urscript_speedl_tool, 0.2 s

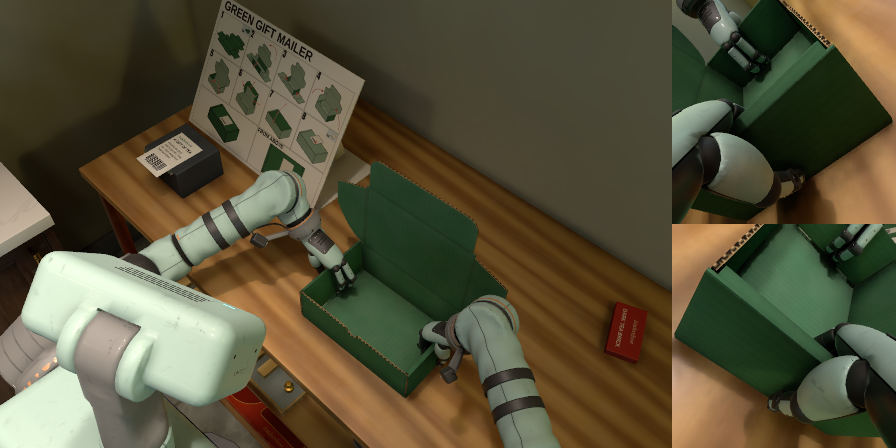R 161 1029 565, 11 98 -14, -58 18 80, 4, tips 10 39 103, 18 54 103, 3 58 103. L -23 1023 731, 7 100 -5, -83 8 55, 12, tips 13 -37 103, 18 -60 105, 4 -63 105. Base. Camera 1865, -1 76 65, 100 1 0

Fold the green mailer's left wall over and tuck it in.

speedl(in_tool([0.002, -0.001, -0.001, 0.00, 0.00, 0.00]), a=5) # right
rq_move(255) # right
set_thumb([0.000, 0.000, 0.000]) # right
set_index([0.000, 0.000, 0.000]) # right
set_middle([0.000, 0.000, 0.000]) # right
speedl(in_tool([0.001, 0.007, 0.046, 0.32, -0.03, 0.00]), a=5) # left
rq_move(255) # left
set_thumb([-0.011, 0.047, 0.036]) # left
set_index([-0.002, -0.033, 0.011]) # left
set_middle([0.000, -0.018, 0.005]) # left
set_base([0.000, 0.000, 0.00])
